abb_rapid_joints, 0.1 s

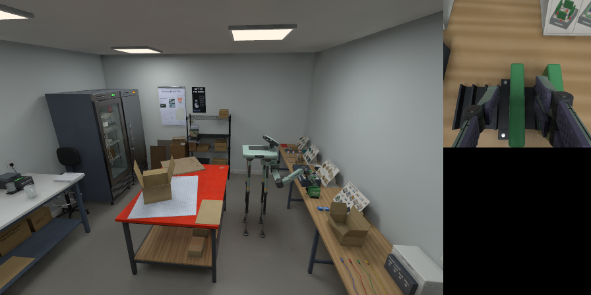R joints 95 84 -64 120 -98 82 24, 681 -257 973, 60 -1 -80, -2 -100 1, 44. Torso joints 618. Base. Camera -295 -2616 2255, -8 94 -33, 100 8 0
MoveAbsJ [94.7,83.5,-64.2,120.0,-98.2,82.3,23.7], vmax, fine, tool0;
g_MoveTo 43.7;
Set_torso [618.1];
Set_base [0.0,0.0,0.0];

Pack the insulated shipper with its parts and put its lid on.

MoveAbsJ [95.9,80.8,-67.7,121.8,-101.7,80.5,23.7], vmax, fine, tool0;
